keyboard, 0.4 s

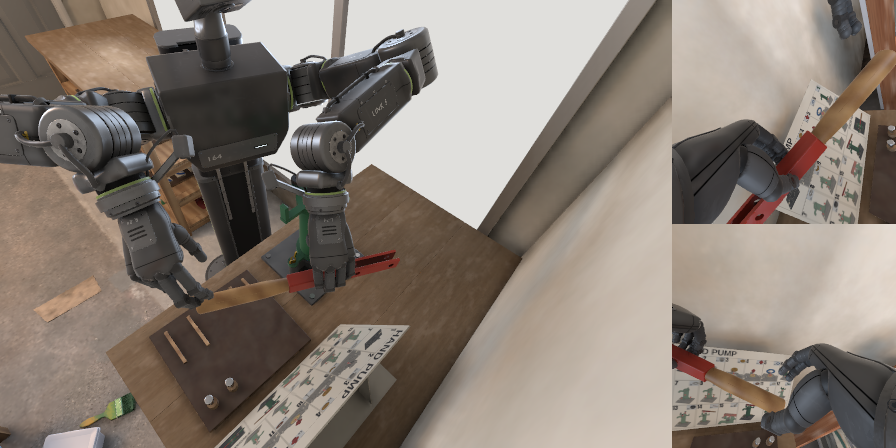R -154 393 224, 33 94 9, 27 0 -96, 49, tips 12 8 105, 20 70 105, 5 71 105, -8 34 55, -18 33 50. L 8 451 266, 0 100 1, -18 -1 98, 16, tips 12 -25 104, 16 -54 106, 4 -53 105, -10 -51 101, -23 -52 91. Base. Camera 839, 6 77 64, 100 -7 0

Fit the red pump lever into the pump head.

R> a1 w1 L> a1 w1 x16 B -72 -69 11.7
